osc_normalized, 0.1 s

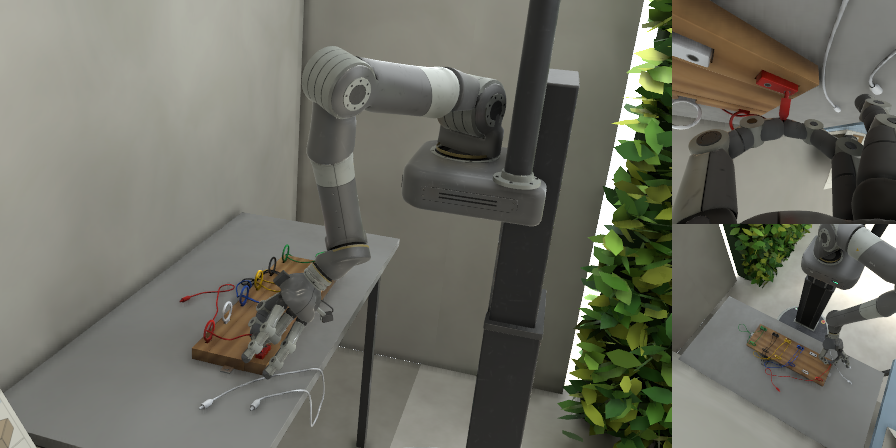R 422 288 73, 60 37 -71, -53 85 0, 0, tips 0 -11 158, 30 95 176, 0 7 160, -30 94 176. Base. Camera -93 1482 851, 26 -89 -37, -95 -30 6

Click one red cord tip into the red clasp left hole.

[0.009, 0.005, -0.010, 0.000, 0.000, 0.000, 1.00, 0.000, 0.000, 0.000, 0.000, 0.000, 0.000, 0.000, 0.000, 0.000, 0.000, 0.000, 0.000, 0.000, 0.000, 0.000]
